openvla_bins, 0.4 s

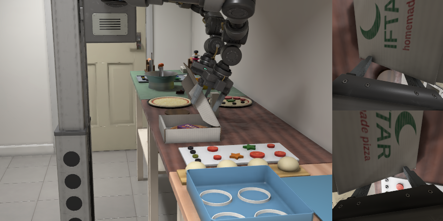R 143 -23 1653, -43 86 29, 86 29 41, 85. L 118 -74 1847, -38 92 5, -92 -39 0, 85. Base. Camera 539, 0 -97 -25

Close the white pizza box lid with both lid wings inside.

127 128 129 122 139 132 199 128 129 126 132 117 128 197 128 128 128
